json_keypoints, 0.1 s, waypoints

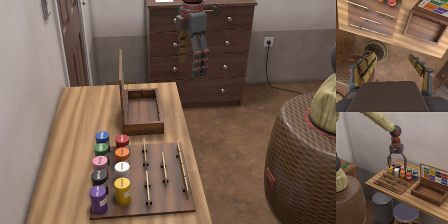R 395 -283 306, -1 0 -100, 27 -96 0, 104. Base. Camera 623 752 809, -12 -83 -54, -99 15 0
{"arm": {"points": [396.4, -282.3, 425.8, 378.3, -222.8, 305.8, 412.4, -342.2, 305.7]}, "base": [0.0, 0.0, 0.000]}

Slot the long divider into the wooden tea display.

{"arm": {"points": [401.4, -264.7, 401.2, 383.3, -225.9, 281.4, 419.5, -301.9, 280.9]}, "base": [-0.4, -0.9, 0.000]}
